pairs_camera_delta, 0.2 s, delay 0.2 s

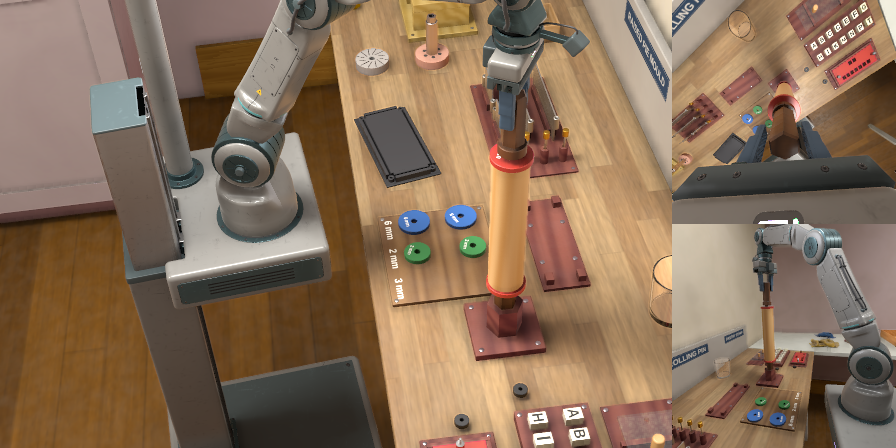R 261 -167 1594, 8 71 70, -43 66 -62, 48. Base. Camera 1520, -8 -71 -70

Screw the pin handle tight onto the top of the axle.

position x=+0 y=+1 z=+0 rotation rx=-0.3 ry=-2.7 rz=-2.6 grip=+1 | base forward=+0 left=+0 turn_left=+0.0
